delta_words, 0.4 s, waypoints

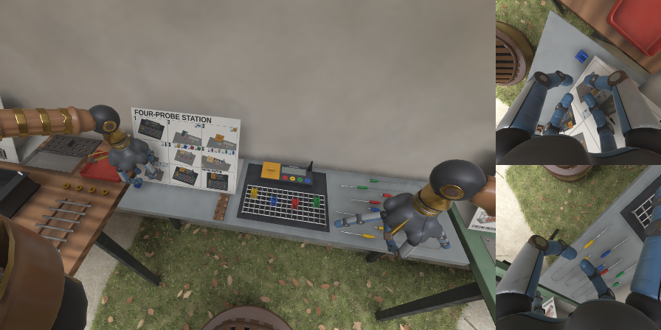R 412 641 261, 0 100 0, 21 0 98, 16, tips 0 -18 163, 146 0 158, 0 18 163, -146 0 158. L -402 684 529, 2 100 9, -92 -2 40, 38, tips 0 29 179, 29 0 179, 0 -29 179, -29 0 179. Base. Camera 770, 0 77 64, 100 0 0

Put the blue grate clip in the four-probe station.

R right 0 tipaway 0 close 1t500500500i501500500m500501500r499500500 L left 32 down 16 away 6 ccw 4 open 1t500500500i500500500m500500500r500500500 B500500500
